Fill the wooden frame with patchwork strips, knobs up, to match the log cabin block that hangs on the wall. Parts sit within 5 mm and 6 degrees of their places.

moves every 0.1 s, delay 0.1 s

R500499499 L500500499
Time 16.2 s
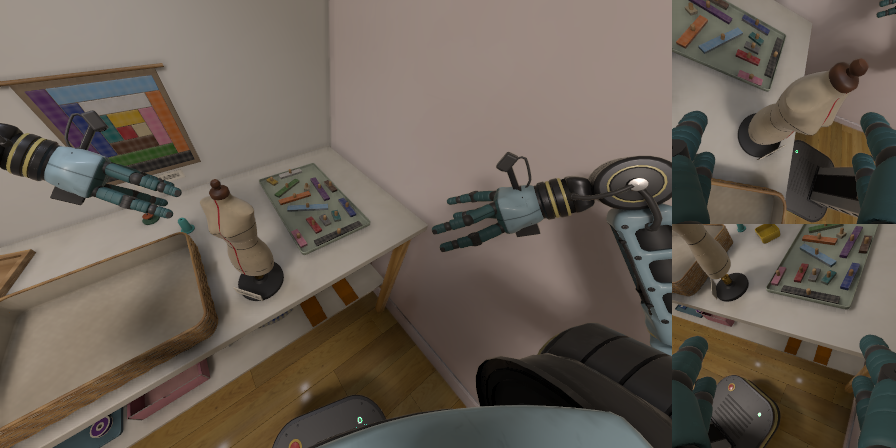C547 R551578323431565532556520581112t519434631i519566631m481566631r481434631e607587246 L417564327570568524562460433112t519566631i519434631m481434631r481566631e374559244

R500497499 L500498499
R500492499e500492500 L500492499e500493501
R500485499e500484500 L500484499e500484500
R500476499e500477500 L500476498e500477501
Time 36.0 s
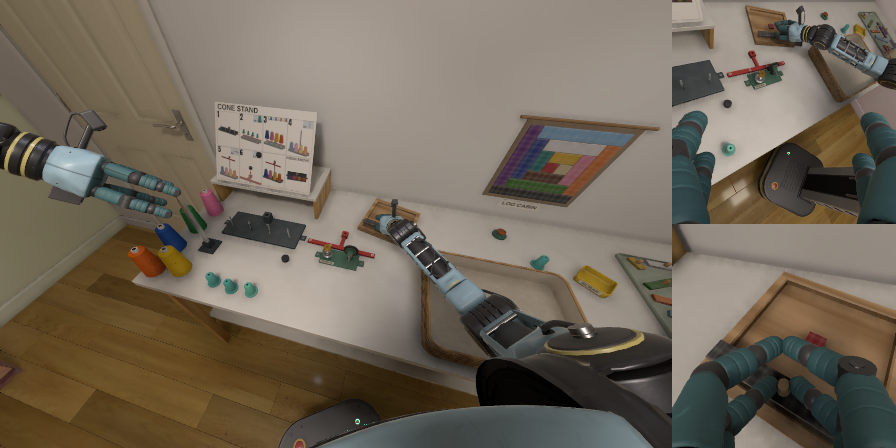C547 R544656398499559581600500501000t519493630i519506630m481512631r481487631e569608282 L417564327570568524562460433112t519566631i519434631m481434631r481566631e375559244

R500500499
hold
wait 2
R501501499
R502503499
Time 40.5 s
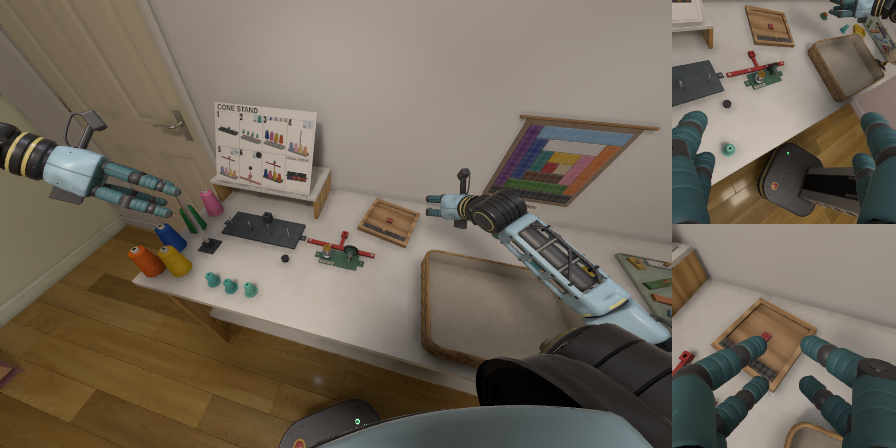C547 R573604366491561579599500511025t519480631i519520631m481520631r481480631e607586252 L417564327570568524562459433112t519566631i519434631m481434631r481566631e374559244

R543462461500498500500
R542467464500498500500
R538472467
R529480475499499499500
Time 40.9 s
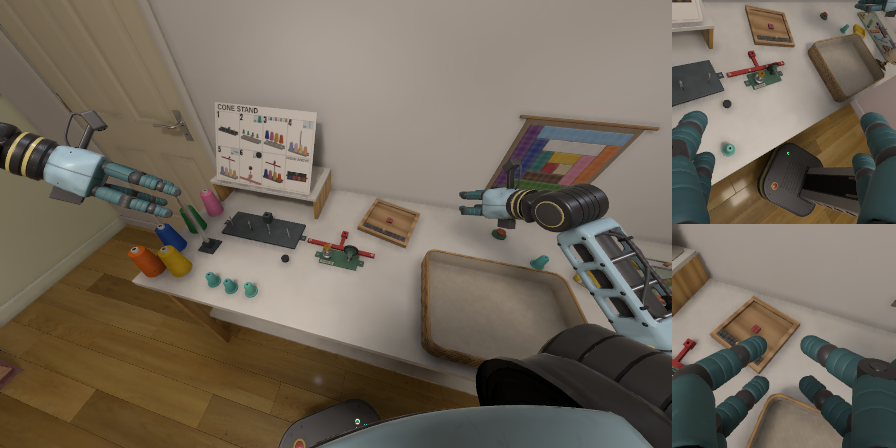C547 R585593355489561578599500513025t519480631i519520631m481520631r481480631e606588243 L417564327570568524562459433112t519566631i519434631m481434631r481566631e374559245

R518489485
hold
R503498498500500500500
hold
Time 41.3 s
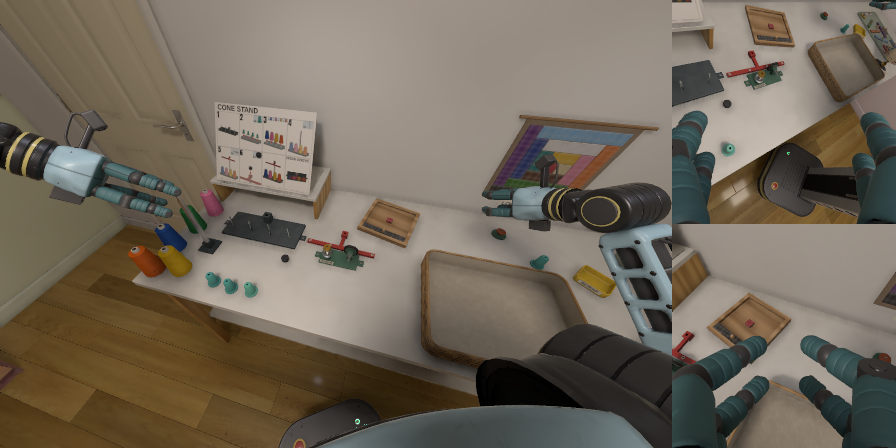C547 R592588349489562578599500514025t519480631i519520631m481520631r481480631e605589239 L417564327570568524562459433112t519566631i519434631m481434631r481566631e374559245

hold
hold
B498497500
B495492500
B491487500
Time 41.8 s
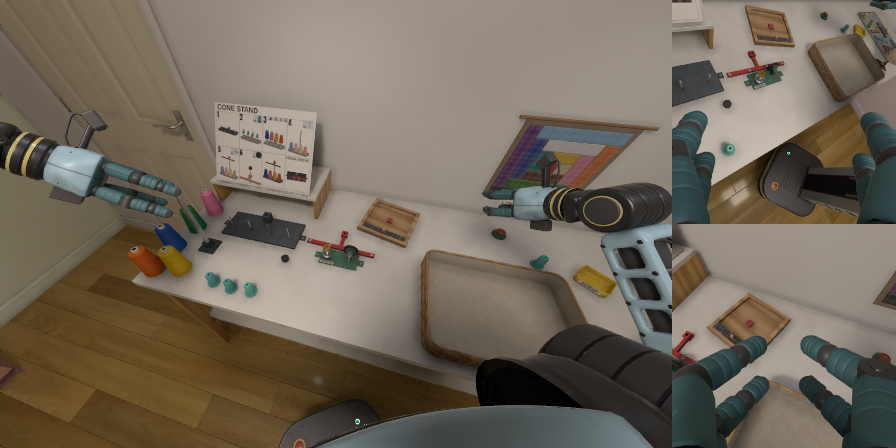C547 R592588349489562578599500514025t519480631i519520631m481520631r481480631e607589238 L417564327570568524562459433112t519566631i519434631m481434631r481566631e376559244

B488482499
B485476499
B482471499
B478467499
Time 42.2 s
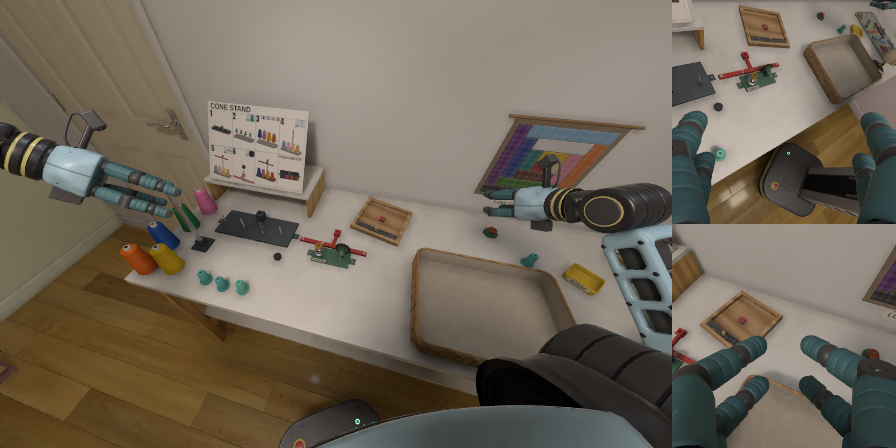C547 R592587349489562578599500514025t519480631i519520631m481520631r481480631e606589238 L417564327570568524562459433112t519566631i519434631m481434631r481566631e375559244

B475463499
B473458499
R502500498 B470454499
B468451498
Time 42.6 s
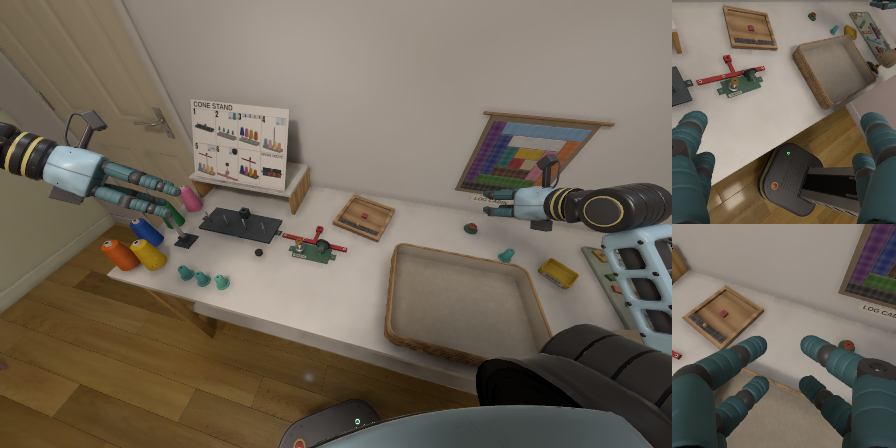C547 R592588349489562578599500514025t519480631i519520631m481520631r481480631e606589238 L417564327570568524562459433112t519566631i519434631m481434631r481566631e375559244

B466448498
B465446498
B463444499
B462442499
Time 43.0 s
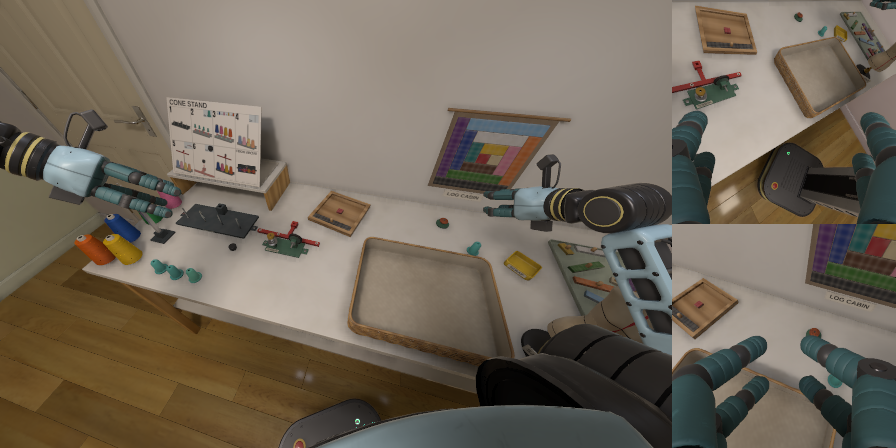C547 R592588349489562578599500514025t519480631i519520631m481520631r481480631e609589237 L417564327570568524562459433112t519566631i519434631m481434631r481566631e378559243

B461440498
B460439498
B460439498
B461440498
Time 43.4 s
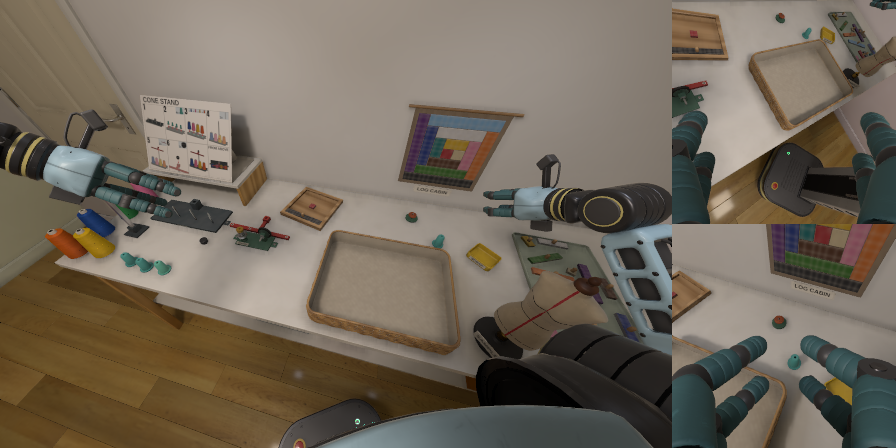C547 R592588349489562578599500514025t519480631i519520631m481520631r481480631e605589238 L417564327570568524562459433112t519566631i519434631m481434631r481566631e375559244

B461441498
B462442498
B463444498
B465446499
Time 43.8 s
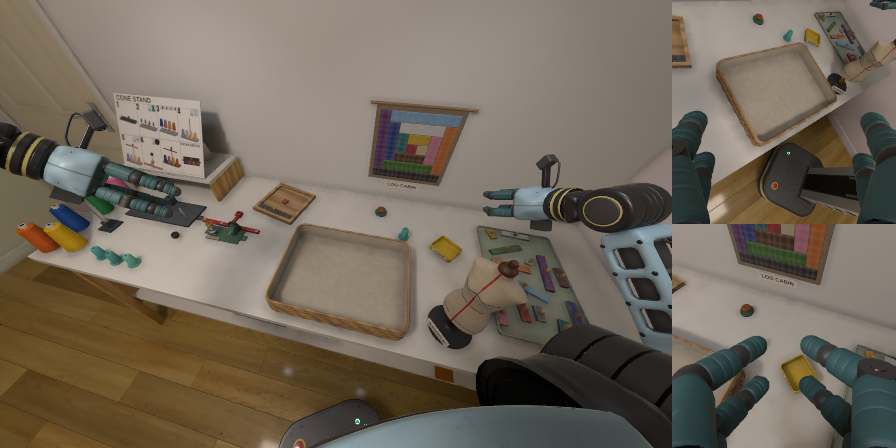C547 R592588349489562578599500514025t519480631i519520631m481520631r481480631e608589237 L417564327570568524562460433112t519566631i519434631m481434631r481566631e378559244

B466448499
B468451498
B470455498
B473458499
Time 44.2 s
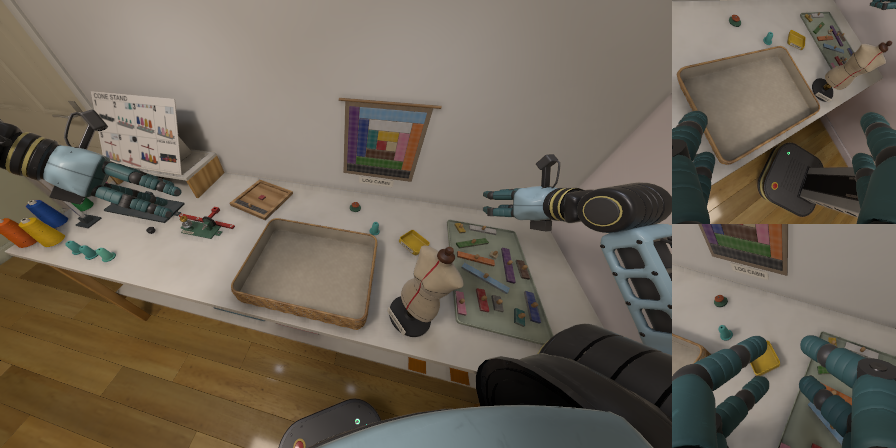C547 R592588349489562578599500514025t519480631i519520631m481520631r481480631e607589238 L417564327570568524562460433112t519566631i519434631m481434631r481566631e377559244

B476462499
B479467499
B482472499
B485477500
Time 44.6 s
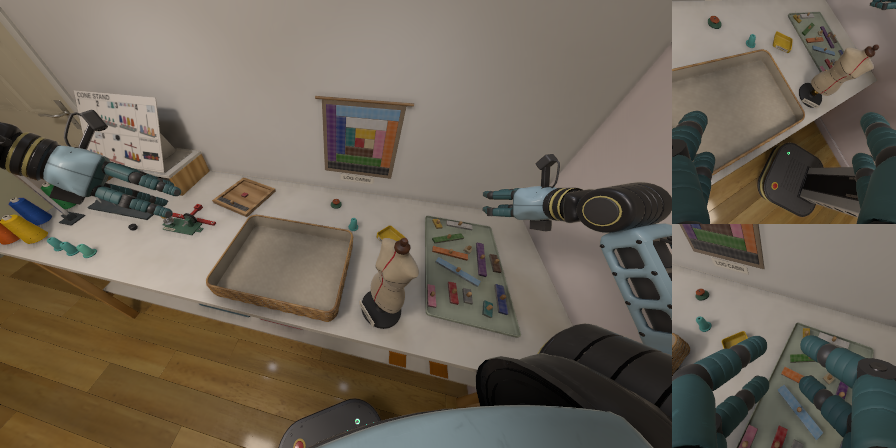C547 R592588349489562578599500514025t519480631i519520631m481520631r481480631e606589238 L417564327570568524562460433112t519566631i519434631m481434631r481566631e375559244

B488482500
B491487499
B495492499
hold
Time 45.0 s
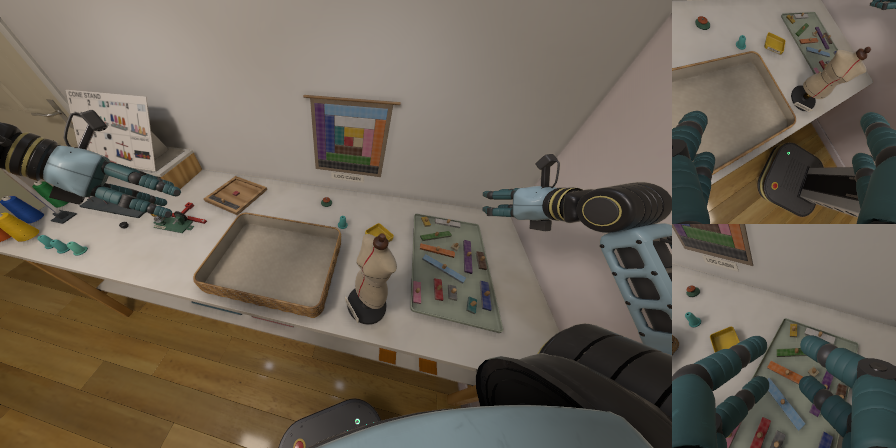C547 R592588349489562578599500514025t519480631i519520631m481520631r481480631e605589239 L417564327570568524562460433112t519566631i519434631m481434631r481566631e374559245

hold
hold
hold
hold
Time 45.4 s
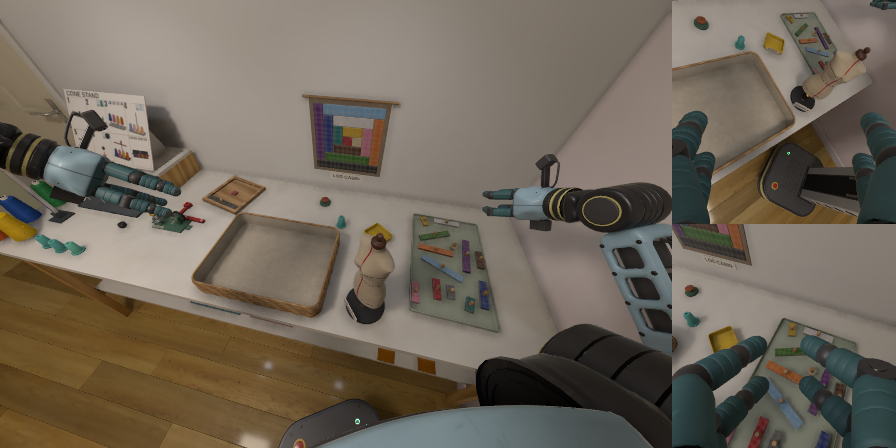C547 R592588349489562578599500514025t519480631i519520631m481520631r481480631e605589238 L417564327570568524562459433112t519566631i519434631m481434631r481566631e375559244

hold
hold
hold
R502509502500499500500
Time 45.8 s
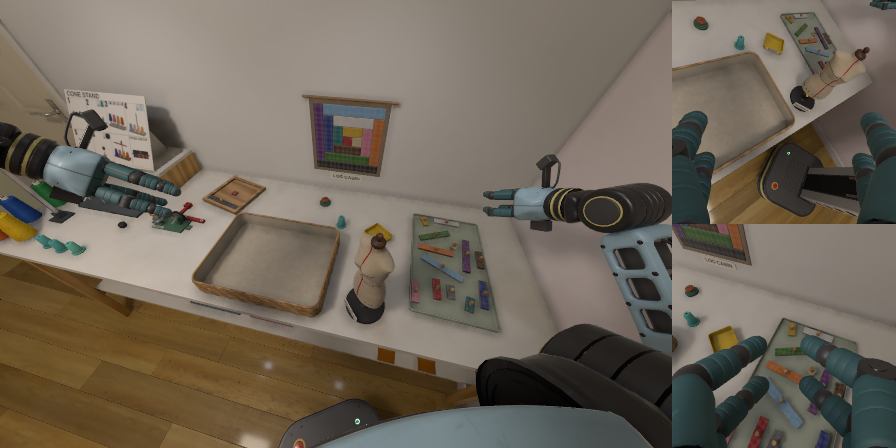C547 R592588349489562578599500514025t519480631i519520631m481520631r481480631e605589239 L417564327570568524562460433112t519566631i519434631m481434631r481566631e374559245

R507520506500498500500
R513531511500496500500
R519539515500495500500
R524545519499494500500
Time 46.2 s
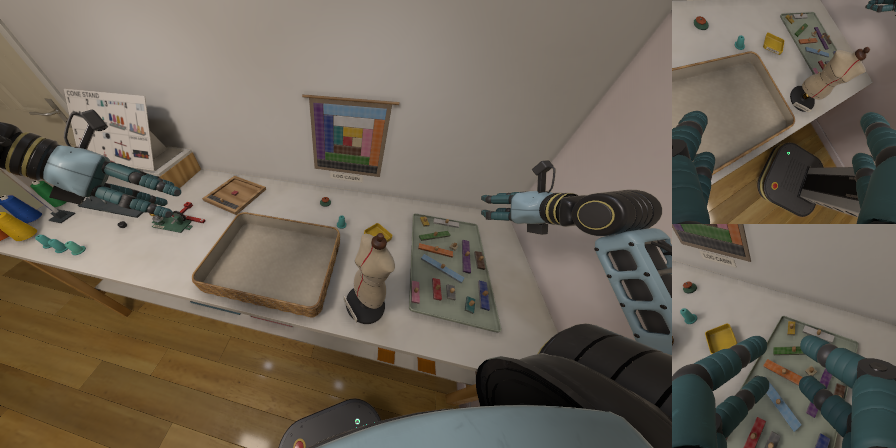C547 R595595352486562577598500517025t519480631i519520631m481520631r481480631e604590239 L417564327570568524562460433112t519566631i519434631m481434631r481566631e375559245

R527549522499493499500
R528551523499492499500e503498519
R528553522500492499500e503499523
R527554520500492499500
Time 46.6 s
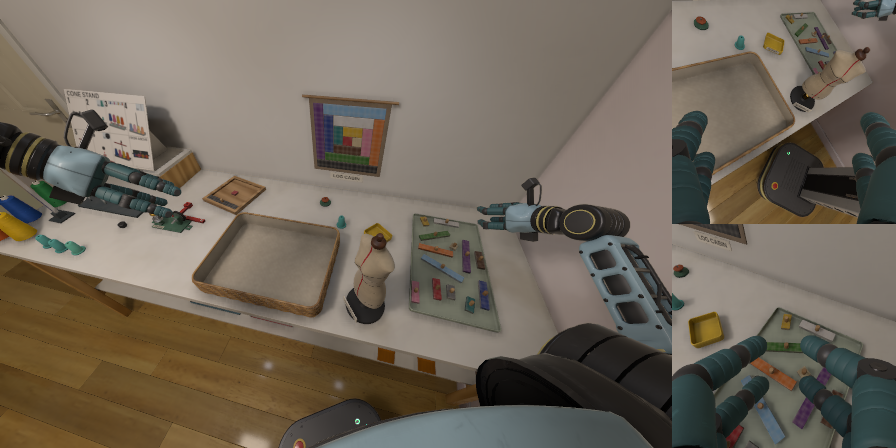C547 R603612360479563575596500526025t519480631i519520631m481520631r481480631e605590244 L417564327570568524562460433112t519566631i519434631m481434631r481566631e374559244

R525556518500492499500
R522557516499492499500
R518558513499493499500
R514556510499494499500
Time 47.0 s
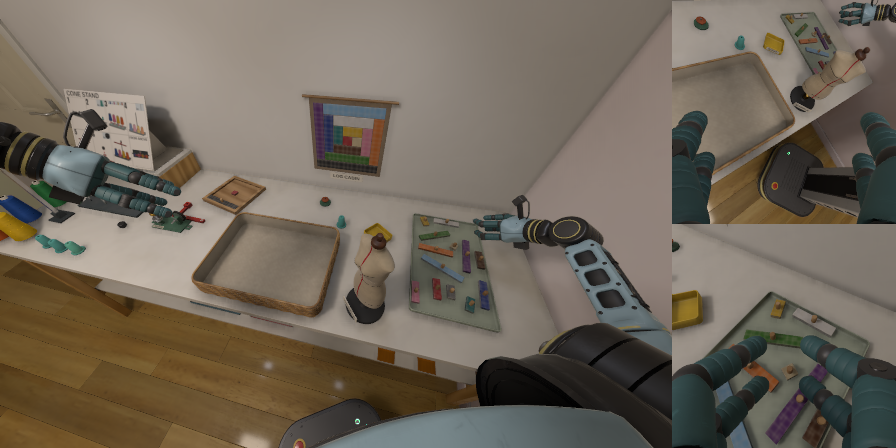C547 R612631366472564572593500536025t519480631i519520631m481520631r481480631e603592255 L417564327570568524562460433112t519566631i519434631m481434631r481566631e374559244

R509553506500495499500
R505546503500496499500
R502539501500497499500
R500530500
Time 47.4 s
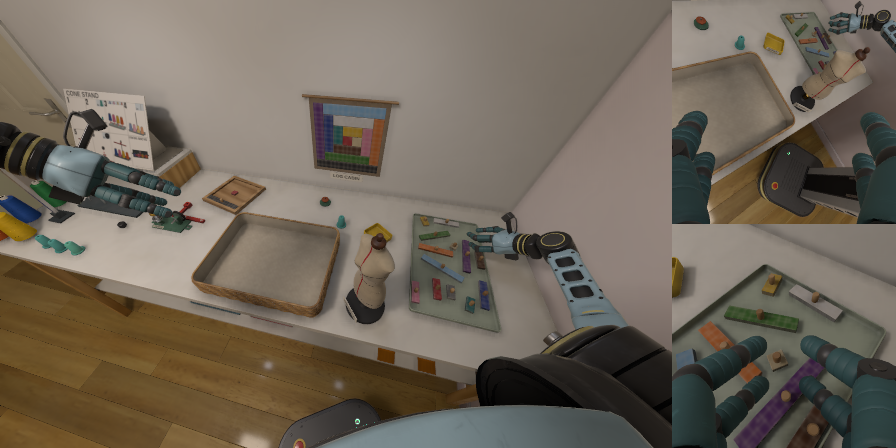C547 R615649368468564570591500542025t519480631i519520631m481520631r481480631e598596264 L417564327570568524562460433112t519566631i519434631m481434631r481566631e374559244

R500523500
R499513500
hold
hold
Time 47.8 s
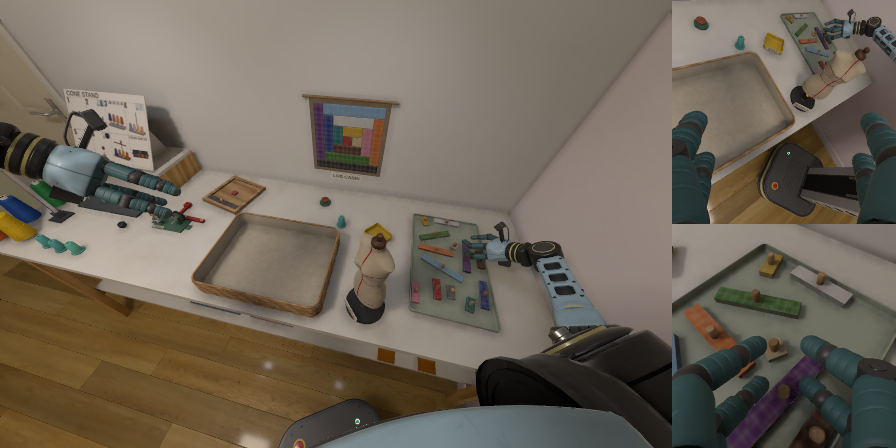C547 R615657368468564570591500543025t519480631i519520631m481520631r481480631e595598268 L417564327570568524562460433112t519566631i519434631m481434631r481566631e374559244

hold
R500499498
hold
R500501498t500505500i500494500m500495500r500506500
R500505498
R499509498t500505500m500495500
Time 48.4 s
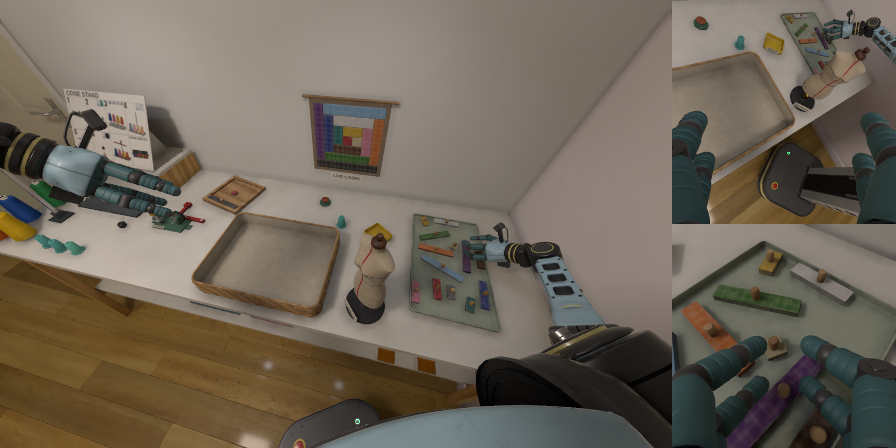C547 R615657368468564570591500542020t519482631i519518631m481519631r481482631e595598268 L417564327570568524562460433112t519566631i519434631m481434631r481566631e374559244

R499510499t500505500i500494500m500495500r500506500
R500509499t500505500i500495500m500495500r500506500
R500507499t500505500i500494500m500495500r500506500
R500504499t500505500i500494500m500498500r500501500
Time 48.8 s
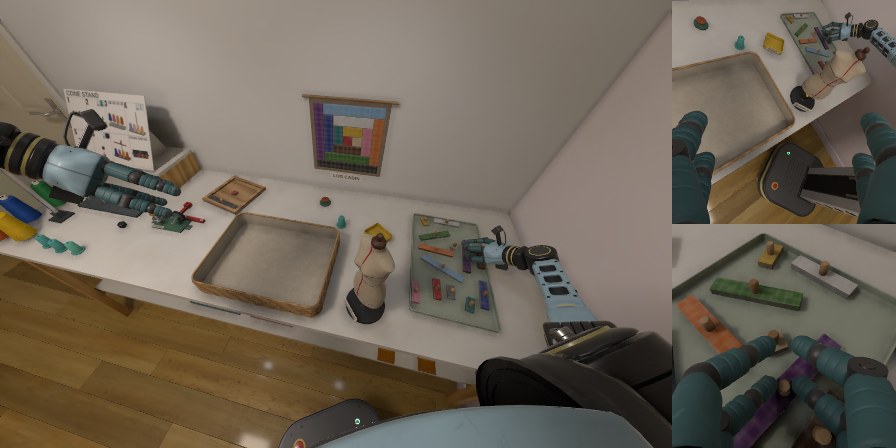C547 R615661368468564570591500542008t519488631i519512631m481513631r481488632e594598270 L417564327570568524562460433112t519566631i519434631m481434631r481566631e374559244

Rt500505500i500494500m500500499
Rt500505500i500495500m500500499
R500500499t500501499i500497498m500495498r500506498
Rt500504498i500493496m500489497r500511496
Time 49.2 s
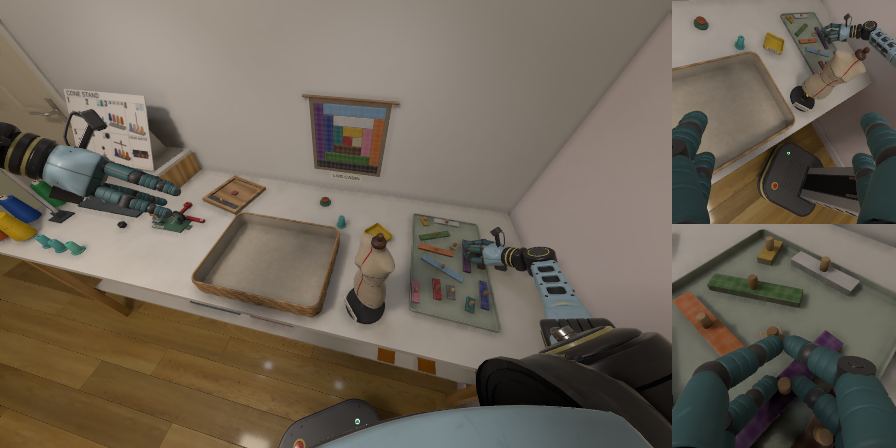C547 R615662368468564570591500542000t519493631i519507631m481513631r481488632e593598270 L417564327570568524562459433112t519566631i519434631m481434631r481566631e374559244

Rm500490497
R500497499t500502499i500497498m500494498r500507497
R500495499m500494498
R500491499
R499486499
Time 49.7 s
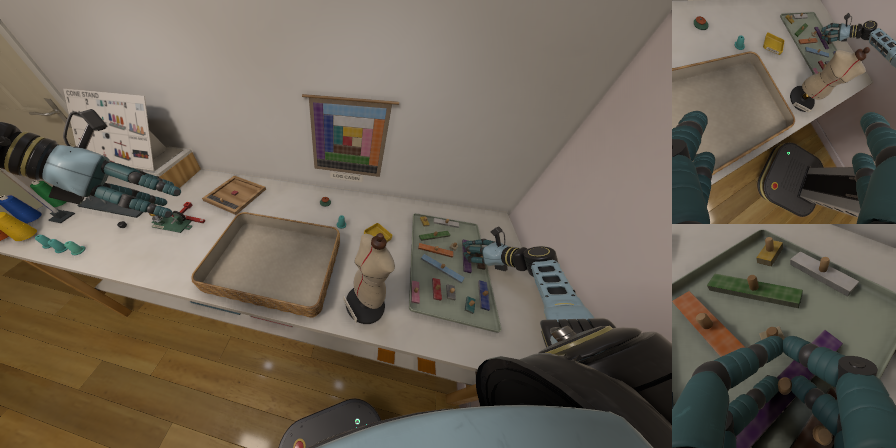C547 R615661368468564570591500542000t519493631i519506630m481513631r481489631e594598270 L417564327570568524562459433112t519566631i519434631m481434631r481566631e374559244

R499482498
R499480499
R499476499
R499469500
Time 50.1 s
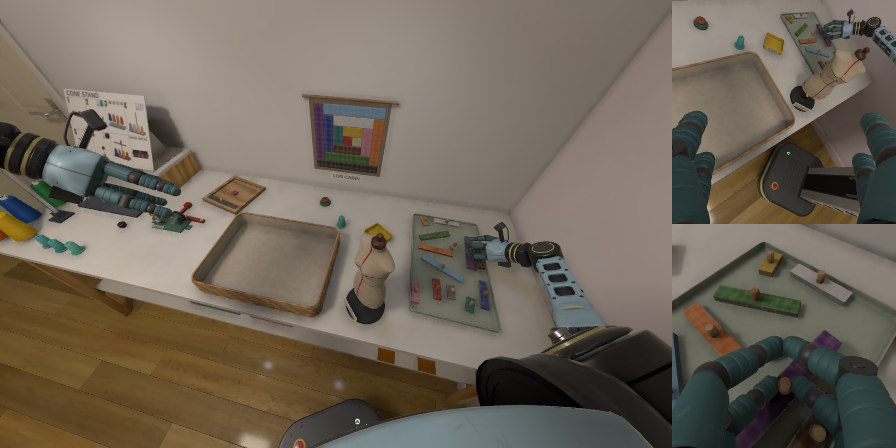C547 R615655368468564570591500542000t519493631i519506630m481513631r481489631e596597266 L417564327570568524562459433112t519566631i519434631m481434631r481566631e374559244

R497458501500502500500e516487485
R494448504500503501500e518483483
R490440506500505501500
R486436510500505501500
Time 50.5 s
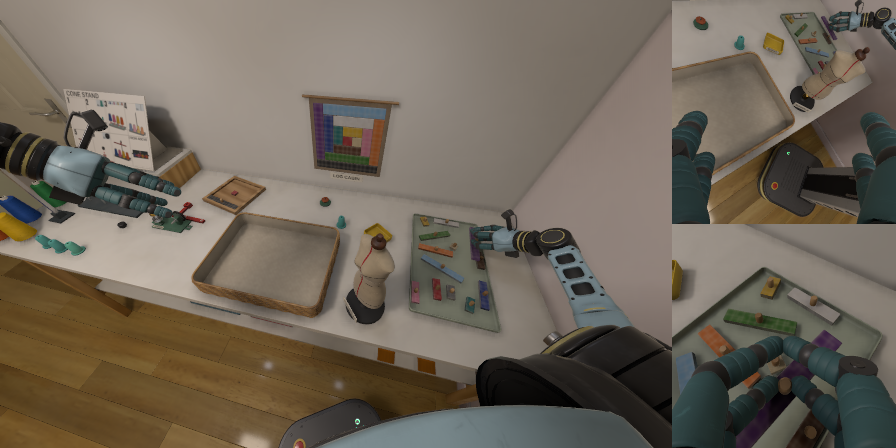C547 R614639370470565570592500539000t519493631i519506630m481513631r481489631e602592260 L417564327570568524562459433112t519566631i519434631m481434631r481566631e374559244

R483434513500506500500
R481434516501506500500
R479435519501507500500
R478437520501507501500
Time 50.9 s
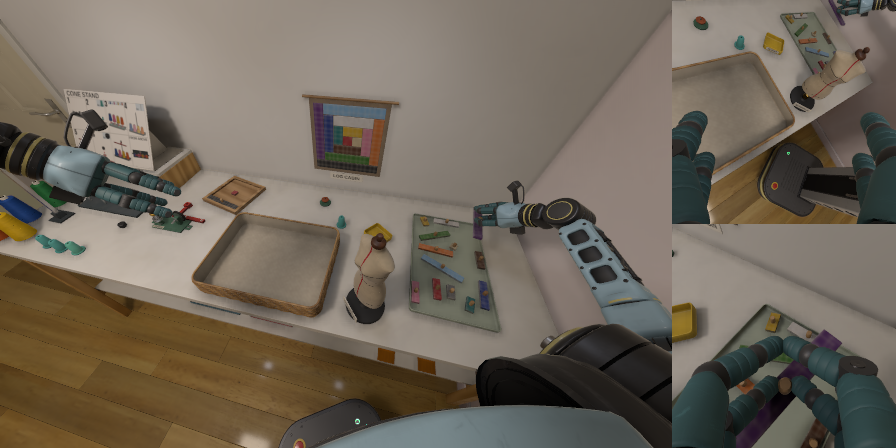C547 R608617375476565572595500532000t519493631i519506630m481513631r481489631e607585260 L417564327570568524562459433112t519566631i519434631m481434631r481566631e374559244

R477437522500507501500e510470519
R476438523500507500500e510464523
R476440524500507500500
R476442524501506500500
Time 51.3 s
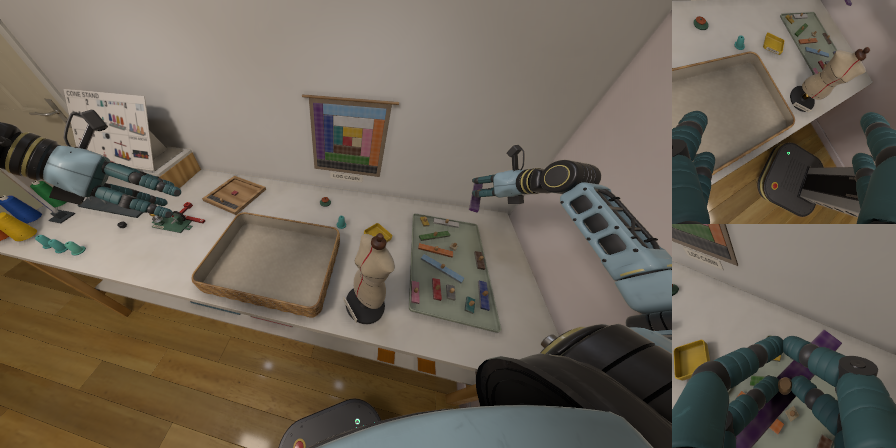C547 R601599383481565574597500525000t519493631i519506630m481513631r481489631e610577265 L417564327570568524562460433112t519566631i519434631m481434631r481566631e374559244

R478447523501505500500
R481452520501504500500
R487464514501503501500
R494479507500502501500
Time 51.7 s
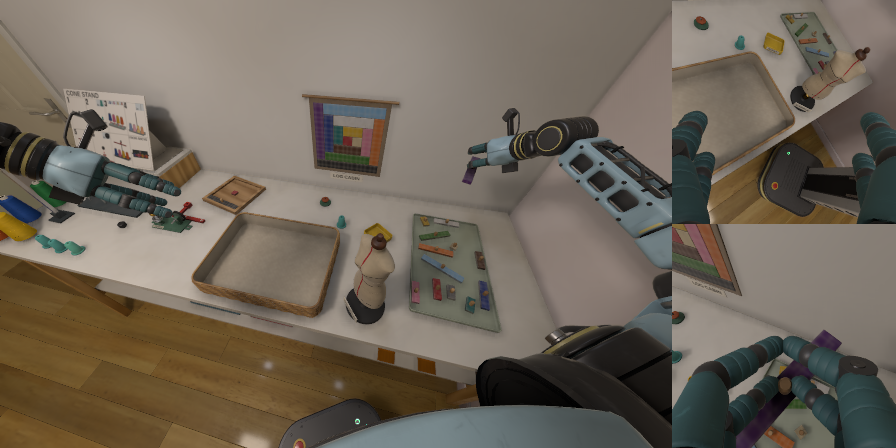C547 R594580392486564575598500519000t519493631i519506630m481513631r481489631e612556275 L417564327570568524562460433112t519566631i519434631m481434631r481566631e374559244

hold
hold
hold
hold
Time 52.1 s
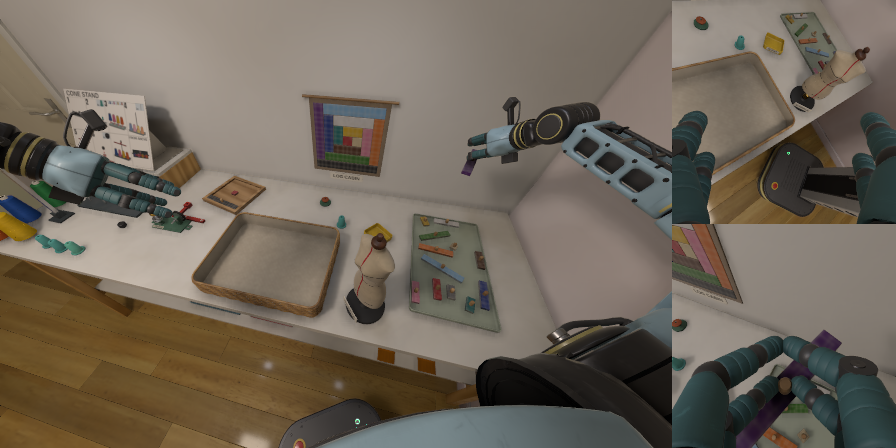C547 R593578393486565575598501518000t519493631i519506630m481513631r481489631e612550275 L417564327570568524562460433112t519566631i519434631m481434631r481566631e374559244

R499499497
hold
B501501500
B504504501
B508509503
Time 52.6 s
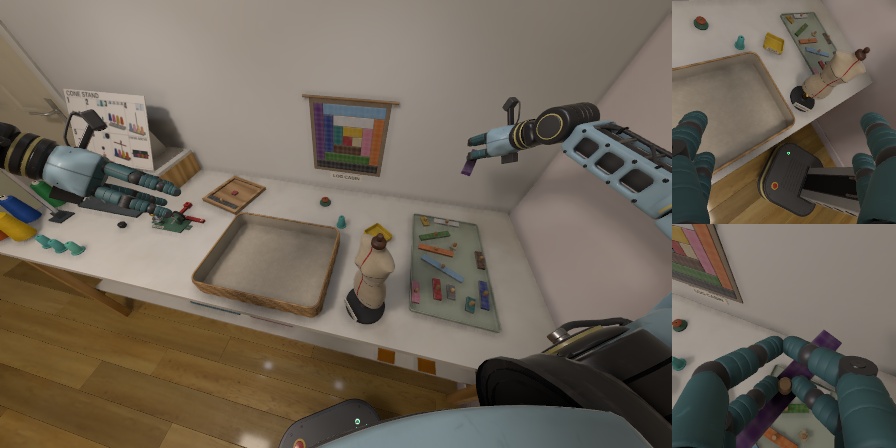C547 R593578393486564575598501518000t519493631i519506630m481513631r481489631e611551276 L417564327570568524562460433112t519566631i519434631m481434631r481566631e373559244

B513515505
B517520507
B521524508
B524528509
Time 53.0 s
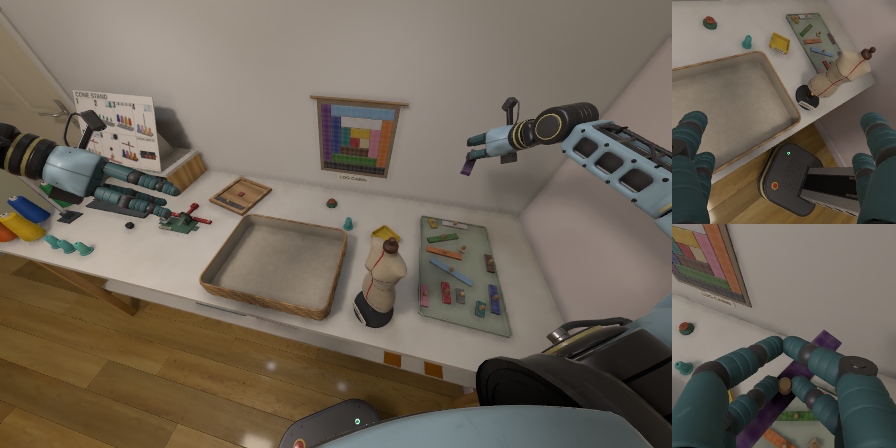C547 R593578393486565575598501518000t519493631i519506630m481513631r481489631e609550277 L416564327570568524562460433112t519566631i519434631m481434631r481566631e372559245

B528532510
B531536512
B534540513
B537543514
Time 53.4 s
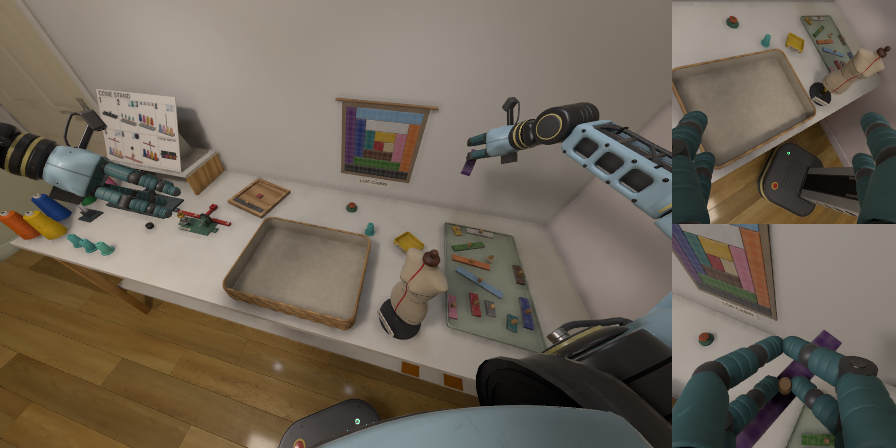C547 R593578393486564575598501518000t519493631i519506630m481513631r481489631e611550276 L417564327569568524562460433112t519566631i519434631m481434631r481566631e373559244

B540546515
B542549516
B544551517
B545553517
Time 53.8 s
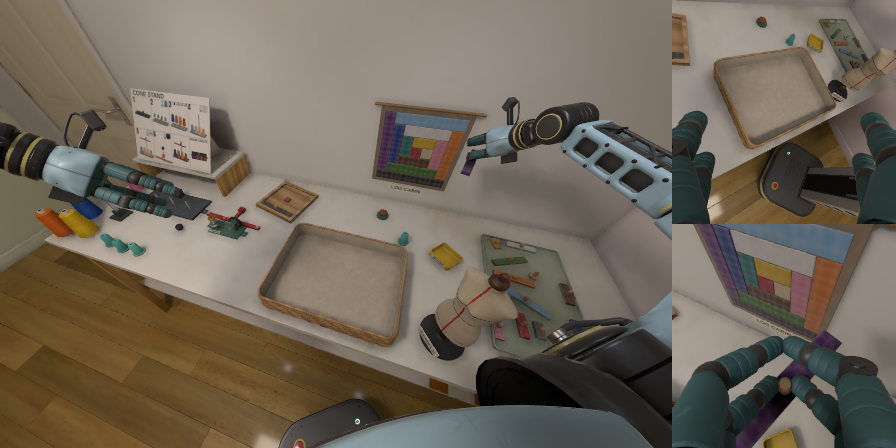C547 R593578393486565575598501518000t519493631i519506630m481513631r481489631e607551278 L417564327570568524562460433112t519566631i519434631m481434631r481566631e370559245

B546554518
B546554518
B546554518
B547555518
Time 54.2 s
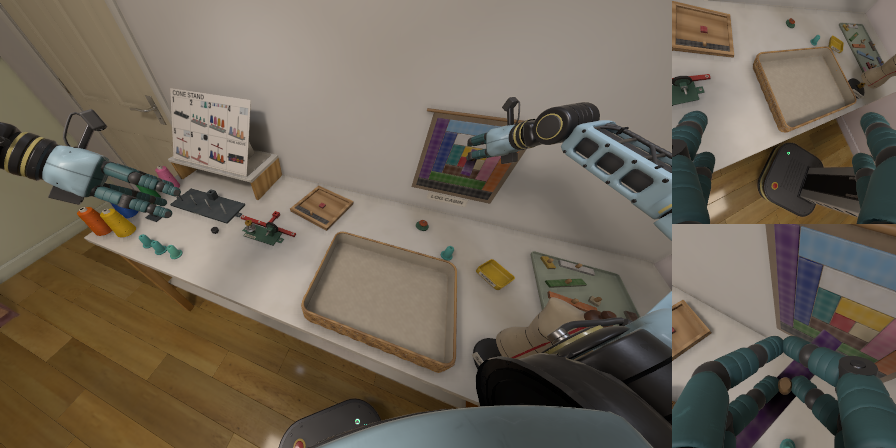C547 R593578393486565575598501518000t519493631i519506630m481513631r481489631e612551275 L417564327570568524562459433112t519566631i519434631m481434631r481566631e374559244

B547555518
B545553517
B544551517
B543550516
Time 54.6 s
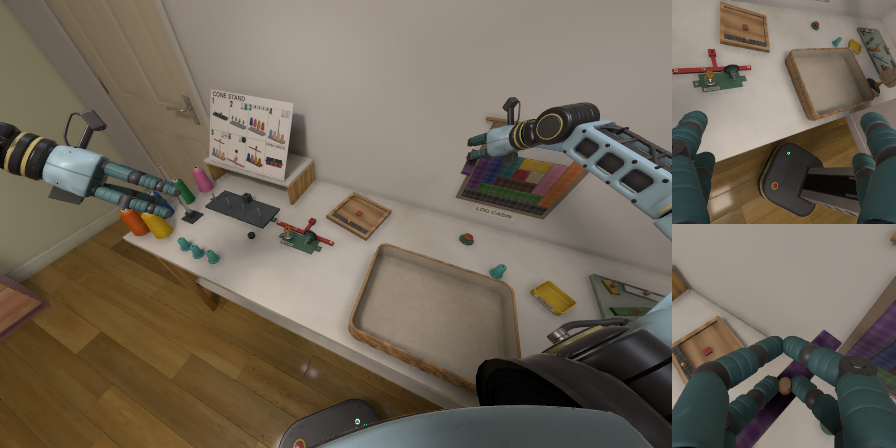C547 R593578393486565575598500518000t519493631i519506630m481513631r481489631e612551275 L417564327570568524562459433112t519566631i519434631m481434631r481566631e375559244

B541548515
B538544514
B535541514
B532538513
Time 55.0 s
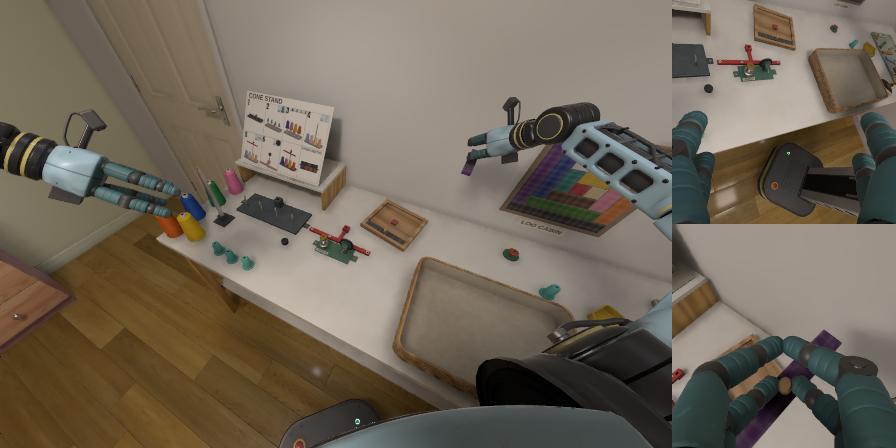C547 R593578392486565575598500518000t519493631i519506630m481513631r481489631e609551277 L417564326570568524562459433112t519566631i519434631m481434631r481566631e372559244

B530534511
B526530510
B522526509
B518521507
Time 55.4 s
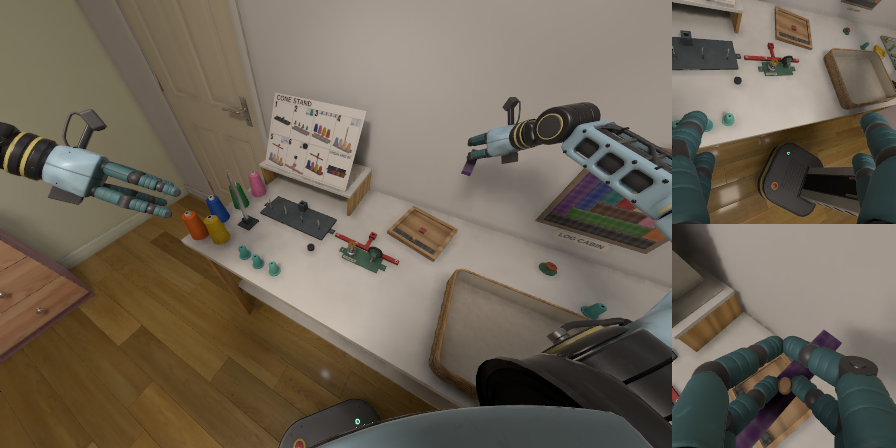C547 R593578392486565575598500518000t519493631i519506630m481513631r481489631e611551276 L417564326570568524562459433112t519566631i519434631m481434631r481566631e373559244

B515516505
B511512504
B506507502
hold
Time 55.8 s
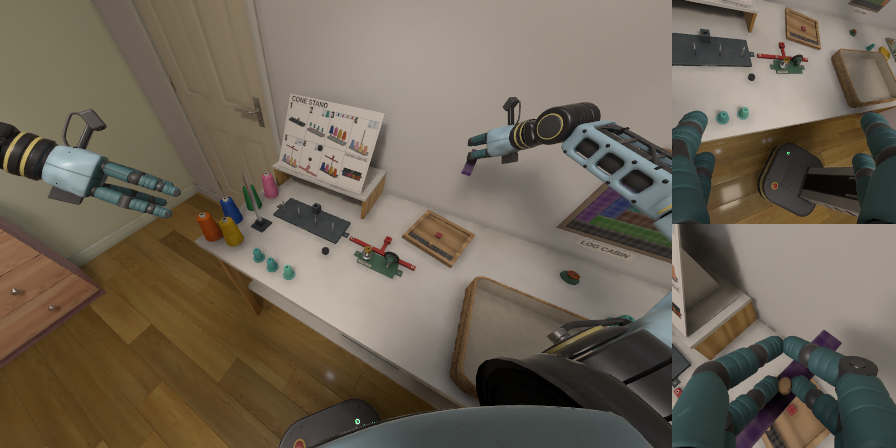C547 R593578392486565575598500518000t519493631i519506630m481513631r481489631e612551275 L417564326570568524562459433112t519566631i519434631m481434631r481566631e375559244

hold
hold
hold
hold
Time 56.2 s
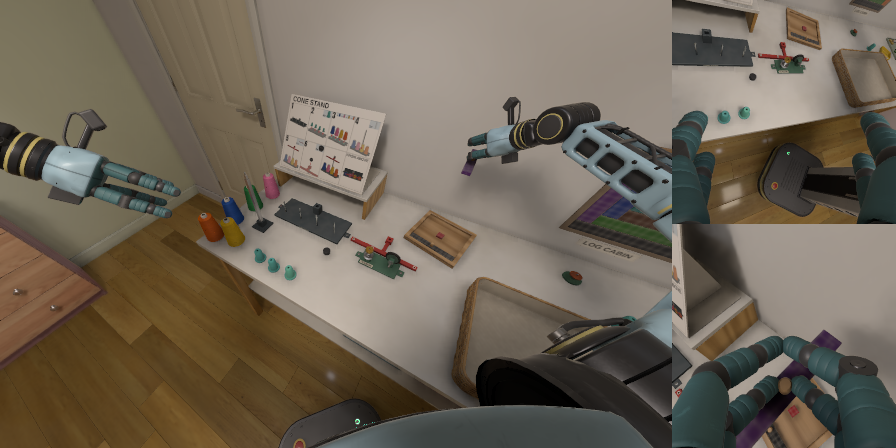C547 R593578393486564575598501518000t519493631i519506630m481513631r481489631e611551276 L417564327570568524562460433112t519566631i519434631m481434631r481566631e374559244

hold
hold
hold
R500510495500501500500
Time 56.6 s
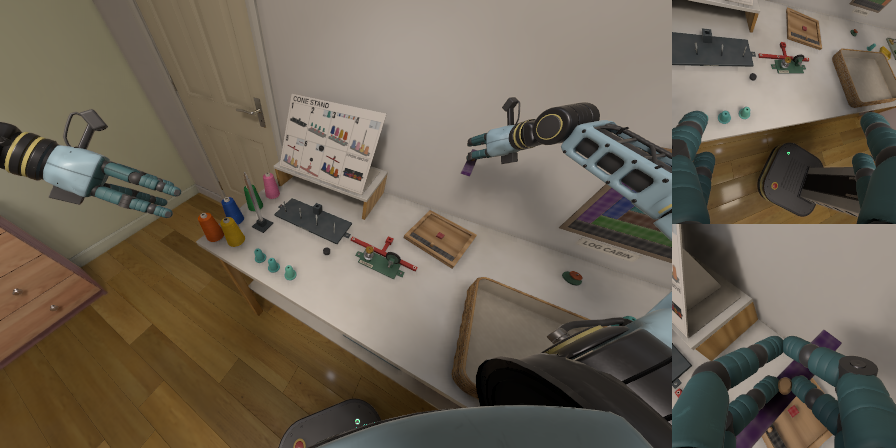C547 R593578393486565575598500518000t519493631i519506630m481513631r481489631e612551275 L417564327570568524562459433112t519566631i519434631m481434631r481566631e374559244

R499523494
R498538495500503500500
R498548498500504500500e499519498
R497556503500505500500e495525503
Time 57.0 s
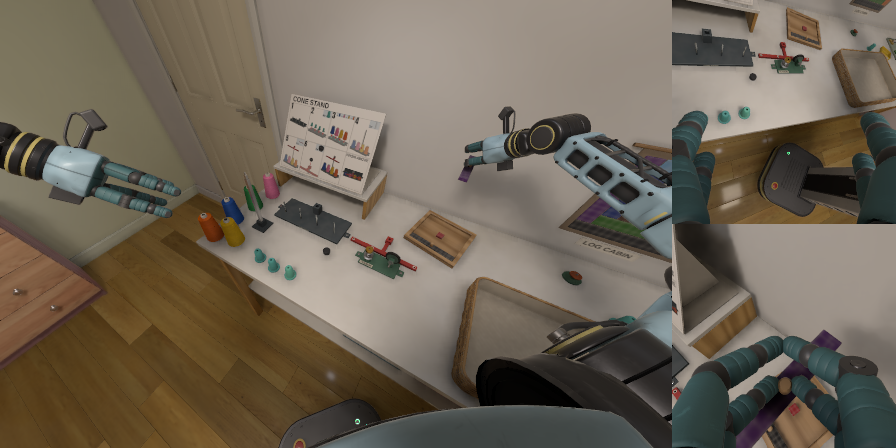C547 R593587392488565575599501516000t519493631i519506630m481513631r481489631e612558275 L417564327570568524562460433112t519566631i519434631m481434631r481566631e374559244

R496560508501505500500e489538509
R493563513500505500500
R491564516500505500500
R490563519500506500500
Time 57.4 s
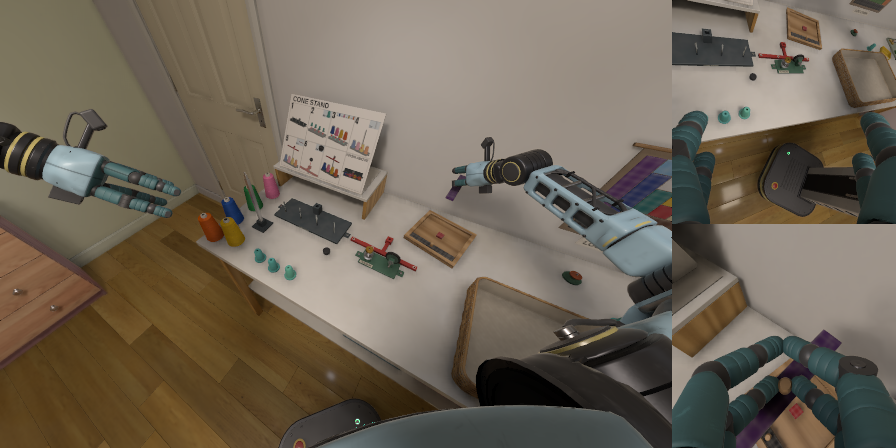C547 R592608395492565576600501510000t519493631i519506630m481513631r481489631e607572278 L417564327570568524562460433112t519566631i519434631m481434631r481566631e374559244

R491563519500506499500
R492563519501506499500
R493563517500505499500r500507498
R494561514500505500500
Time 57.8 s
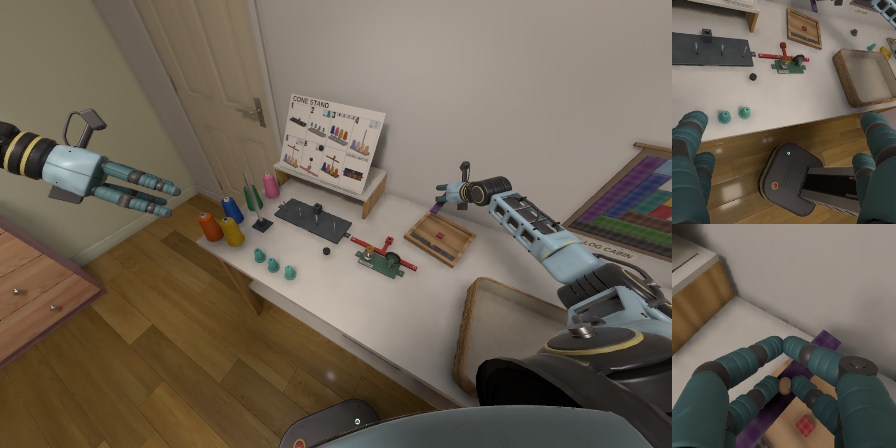C547 R590629402497565576600501503000t519493631i519506630m481513631r481489631e595586285 L417564327570568524562460433112t519566631i519434631m481434631r481566631e374559244

R495557510500505500500
R496550505
R498543502
R500533500
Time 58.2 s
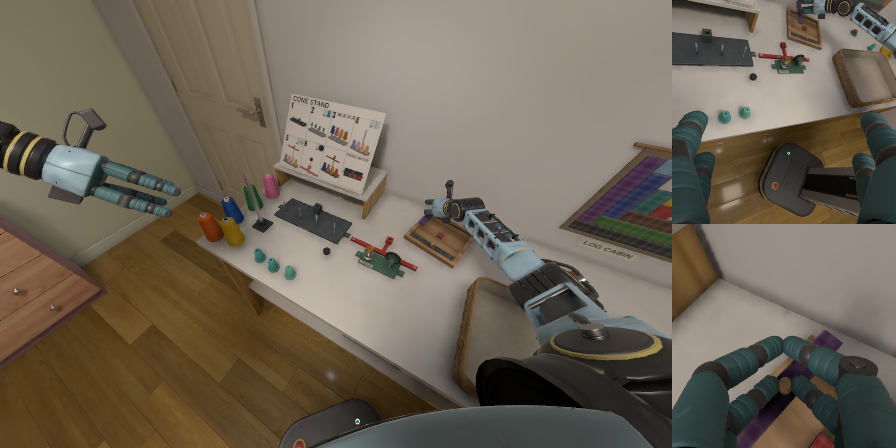C547 R589648406500565576600501499000t519493631i519506630m481513631r481489632e584592291 L417564327570568524562460433112t519566631i519434631m481434631r481566631e374559244

R500524499
R500514498
R500506498
hold
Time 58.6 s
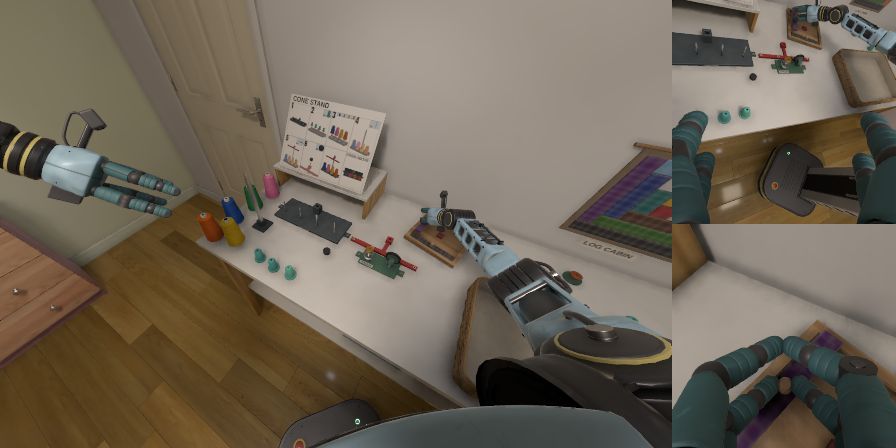C547 R588657406501565576600501499000t519493631i519506630m481513631r481489632e580593293 L417564327570568524562460433112t519566631i519434631m481434631r481566631e374559244

hold
hold
R500500499
R500502500500499500500
R499503500
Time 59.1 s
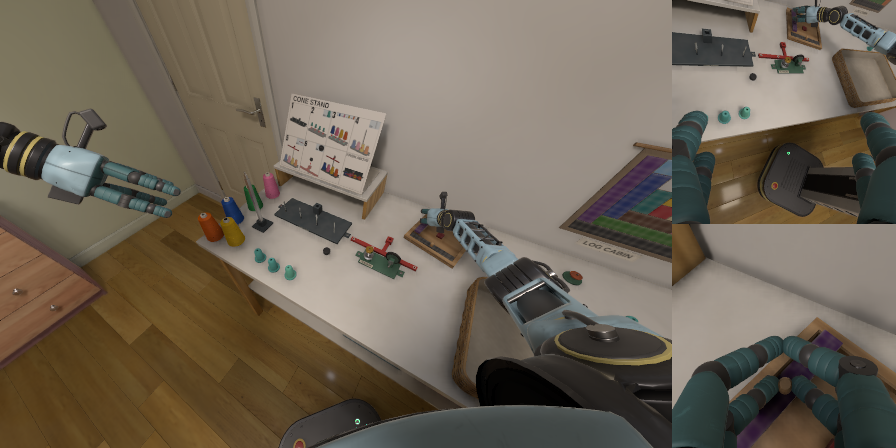C547 R589657406501565576600501498000t519493631i519506630m481513631r481489632e580593293 L417564327570568524562459433112t519566631i519434631m481434631r481566631e374559244

R500504499
R500504499
R499505498
R498504499
